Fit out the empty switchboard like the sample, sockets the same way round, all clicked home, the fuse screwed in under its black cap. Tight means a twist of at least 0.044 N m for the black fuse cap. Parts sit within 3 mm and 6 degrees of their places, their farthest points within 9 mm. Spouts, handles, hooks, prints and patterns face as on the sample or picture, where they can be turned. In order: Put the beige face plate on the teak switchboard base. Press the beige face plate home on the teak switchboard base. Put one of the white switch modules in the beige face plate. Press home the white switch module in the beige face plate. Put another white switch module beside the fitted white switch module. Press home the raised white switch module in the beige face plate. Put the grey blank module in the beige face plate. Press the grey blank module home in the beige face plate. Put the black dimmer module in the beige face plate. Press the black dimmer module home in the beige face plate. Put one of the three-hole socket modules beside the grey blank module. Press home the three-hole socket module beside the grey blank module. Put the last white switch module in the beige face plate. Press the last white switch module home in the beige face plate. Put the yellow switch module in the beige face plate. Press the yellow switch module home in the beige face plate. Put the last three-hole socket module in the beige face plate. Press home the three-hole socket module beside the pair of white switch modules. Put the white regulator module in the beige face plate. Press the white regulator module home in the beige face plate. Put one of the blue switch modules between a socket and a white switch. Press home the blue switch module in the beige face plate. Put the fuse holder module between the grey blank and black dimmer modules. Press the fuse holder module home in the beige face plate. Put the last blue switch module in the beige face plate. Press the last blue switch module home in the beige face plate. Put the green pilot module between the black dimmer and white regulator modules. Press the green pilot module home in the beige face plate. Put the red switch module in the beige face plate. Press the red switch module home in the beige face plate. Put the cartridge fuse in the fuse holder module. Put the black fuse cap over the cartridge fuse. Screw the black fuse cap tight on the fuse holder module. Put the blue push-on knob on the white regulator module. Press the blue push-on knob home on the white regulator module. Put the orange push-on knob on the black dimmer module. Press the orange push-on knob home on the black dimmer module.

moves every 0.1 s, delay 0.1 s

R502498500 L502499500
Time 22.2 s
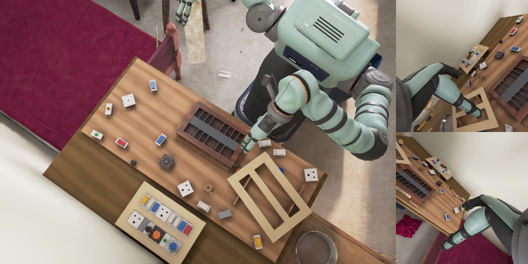C576 R496689386500600500436500423081t513490603i518589604m503590605e530685464 L540701293500600500564500577081t513510603i518411604m503410605e616692286

B503496502
B510487506
B519476512
R494502501 B528466517
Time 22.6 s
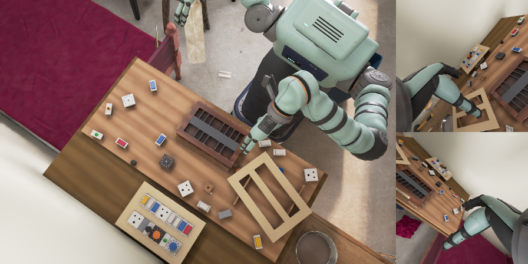C576 R494688385499600500437500422081t513490603i518589604m503590605e526685463 L539700292500600500563500578081t513510603i518411604m503410605e614692286

B533459520
B534457521
B532460520
B527467517
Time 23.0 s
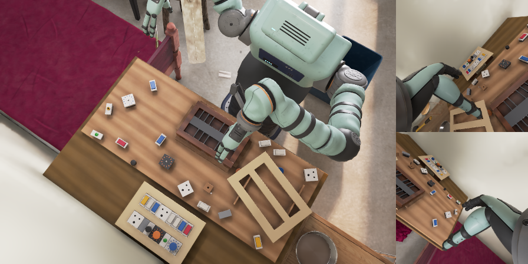C576 R469690376501600500442501418081t513490603i518589604m503590605e501685457 L519702287501600500558499582081t513510603i518411604m503410605e599693285

L508496501 B519476512
B509488506
hold
hold
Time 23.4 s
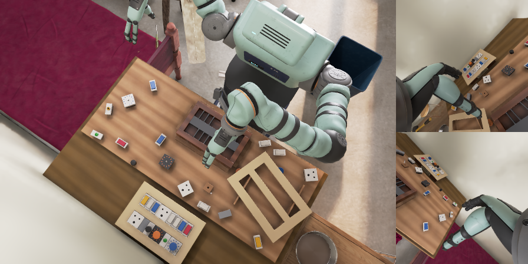C576 R459690372501600500445501417081t513490603i518589604m503590605e486685453 L512701284501600500555499583081t513510603i518411604m503410605e590692284

R503498501
hold
hold
hold
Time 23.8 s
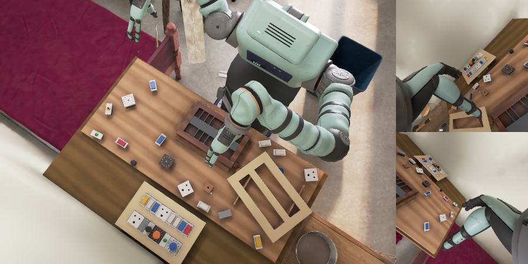C576 R460689372500600500445500417081t513490603i518589604m503590605e485685453 L514701284500600500555500583081t513510603i518411604m503410605e590692285

hold
hold
hold
hold
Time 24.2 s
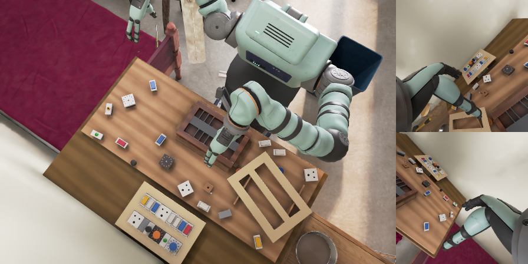C576 R461689372500600500445500417081t513490603i518589604m503590605e485685453 L514701284500600500555500583081t513510603i518411604m503410605e590692285

R501496501 L501495501e502495502
R502489502e502489502 L502488502e508481507
R504481504499500501500e505479504 L504480504499500501500e511470511
R505475504e506472504 L505474504e510467513
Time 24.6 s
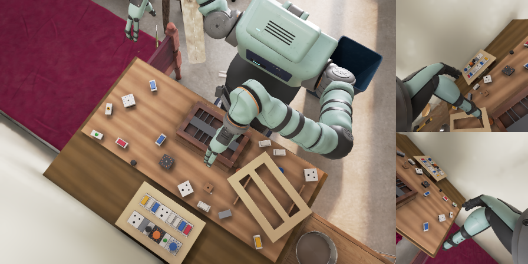C576 R460686373500600500445500417081t513490603i518589604m503590605e486683453 L513698284500600500555500583081t513510603i518411604m503410605e591688286

R504471503e505469501 L504471503e506467514
R502474501e503470500 L502474500e504472512
R500479499e502473501 L500479499e502476509
R500481498e501475502 L500481499e502478507
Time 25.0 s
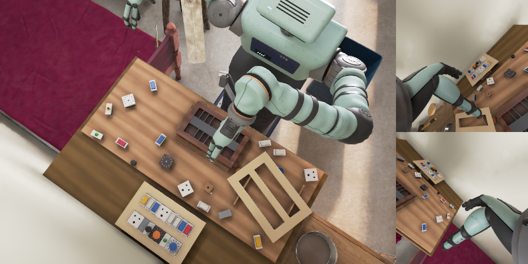C576 R462675374500600499445499417081t513490603i518589604m503590605e489670455 L514686286500600499555501583081t513510603i518411604m503410605e595673293

R501479499e502474501 L501479499e502478508
R502477500e502474501 L502478500e501478508
R502479501e501475501 L502480501e501480507
R501480500e501476501 L502481500e500480506
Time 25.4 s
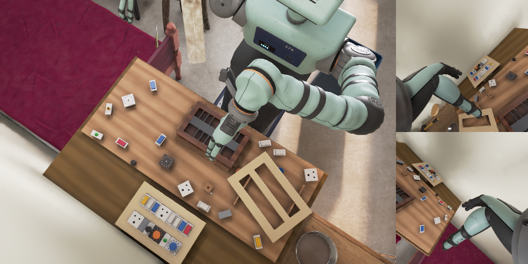C576 R461666374500600500445500417081t513490603i518589604m503590605e491658456 L514677285500600499555501583081t513510603i518411604m503410605e596662296

R500481499e501476500 L501482499e500481506
R500481499e501476500 L500481498e499481506
R501482499500500500500e500477500 L500483498e499482505
R501486498e498479501 L501488499500500500500e500484503
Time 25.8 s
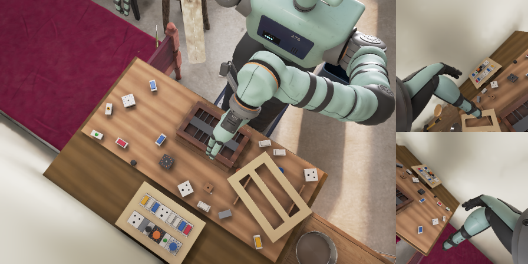C576 R461658373500600500445500417081t513490603i518589604m503590605e491648457 L514669285500600499555500583081t513510603i518411604m503410605e597653299

R501493498500500500500e498487500 L501494499501500500500e500491501
hold
L501500499
hold
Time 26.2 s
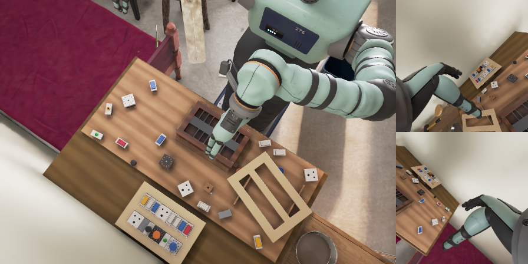C576 R460656373500600500445500417081t513490603i518589604m503590605e491642457 L513667284500600500555500583081t513510603i518411604m503410605e597649300

hold
hold
Lm500501500
Li498500500m500516499
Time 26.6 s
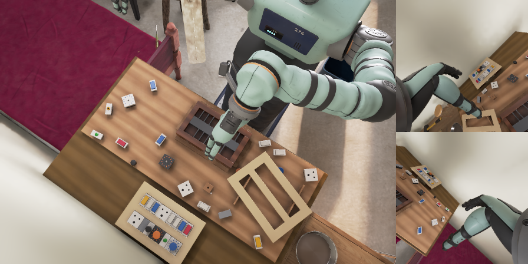C576 R460656372500600500445500417081t513490603i518589604m503590605e491642457 L513667284500600500555500583081t513510603i518411604m503410605e597649300

Li497500500m500537488
Li496500500m501547468
L502498500i497500500m502535463
Lm501515474
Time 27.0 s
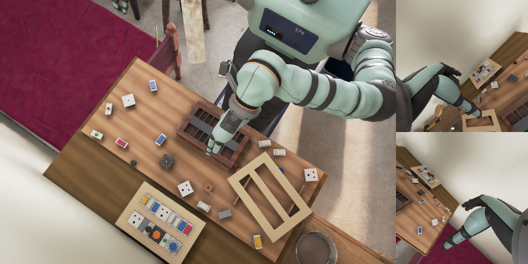C576 R460656372500600500445500417081t513490603i518589604m503590605e491642457 L513667284500600500555500583065t513510603i514411604m504456584e597649300

hold
Lm500501495
Li500501500m500500496
R502495501 L503499500t500494501i500506501
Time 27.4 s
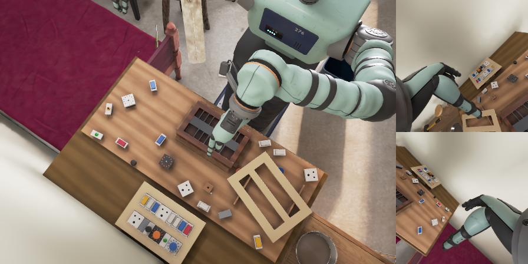C576 R460656372500600500445500417081t513490603i518589604m503590605e491642457 L513667284500600500555500583060t513511603i513412604m505464565e597649300

R502491501e498500497 L504499500t500489501i500511501
R502493500e495501496 L507501499499501500500t500488501i500511500
R501498499e494503497 L509505497t500488500
R500503496e491505497 L511508495500502500500t500488500i500508499
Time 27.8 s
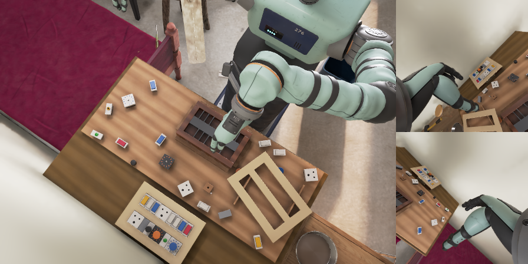C576 R460654372500600500445500417081t513490603i518589604m503590605e490642456 L515668284500600499556500583042t513499605i513426606m505463563e598649299

R498508493e486507496 L514510493500503500500t500488500i500510500
R495514490e483510494 L516514491500503500500t500494500i500506500m500500499
R493519487e483511492 L519517490501504500500t501481497i501519497m500500497
R491524483e486508491 L522520488501504500500t500499500i500502500m501500500
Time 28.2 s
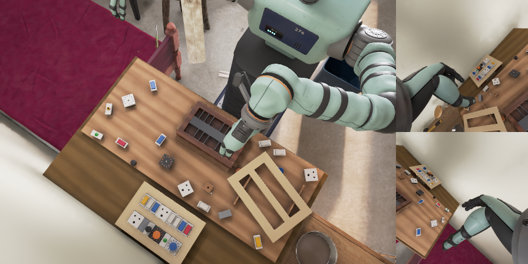C576 R458659369500600500445500417081t513490603i518589604m503590605e485645454 L521675280500600499559500580025t513487605i513435605m505463562e605652294

R489528480 L524522486500505500500t500494499i500507499
R488533477 L527525484500505500500t499506501i499493501m500500501
R486538475 L530528483500506500500
R486540474 L532531482500507500500
